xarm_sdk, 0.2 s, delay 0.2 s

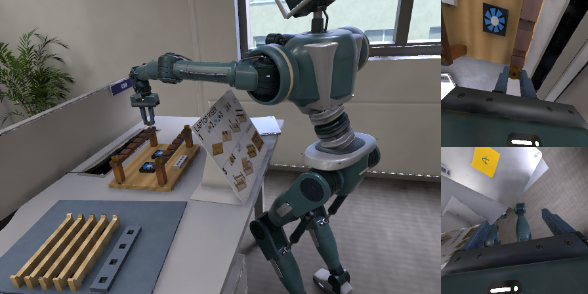R 327 -133 209, 0 0 -100, 0 -100 0, 110. L 605 372 145, 1 0 -100, 81 58 1, 23. Base. Camera -602 930 605, 71 -55 -43, -64 -76 -9
right.set_servo_cartesian([326.6, -132.7, 209.0, 180.0, 0.0, 0.0])
right.set_gripper_position(850)
left.set_servo_cartesian([605.4, 371.8, 144.8, 179.6, 0.2, 125.5])
left.set_gripper_position(179)
base.move(0.0, 0.0, 0.0)

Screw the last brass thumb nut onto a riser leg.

right.set_servo_cartesian([326.5, -132.7, 209.0, 180.0, 0.0, 0.0])
left.set_servo_cartesian([614.5, 364.9, 138.2, 180.1, 0.1, 126.4])
left.set_gripper_position(103)
base.move(-0.2, 0.0, 0.0)
